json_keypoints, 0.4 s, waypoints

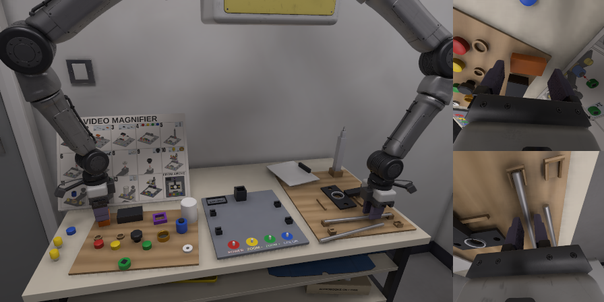R -115 -365 38, 0 -1 -100, -100 9 0, 22. L 95 481 53, 0 0 -100, 99 13 0, 80. Base. Camera -713 288 584, 88 -24 -41, -25 -97 1
{"right": {"points": [-115.0, -364.8, 157.8, -94.4, -367.2, 37.8, -135.8, -363.6, 37.8]}, "left": {"points": [95.0, 480.9, 172.6, 144.6, 487.2, 52.6, 45.4, 474.5, 52.6]}, "base": [0.0, 0.0, 0.000]}

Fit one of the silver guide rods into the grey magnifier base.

{"right": {"points": [-114.5, -365.6, 142.6, -94.0, -367.2, 22.6, -135.4, -363.3, 22.7]}, "left": {"points": [94.2, 481.6, 172.7, 144.3, 487.9, 52.9, 45.3, 474.4, 52.5]}}
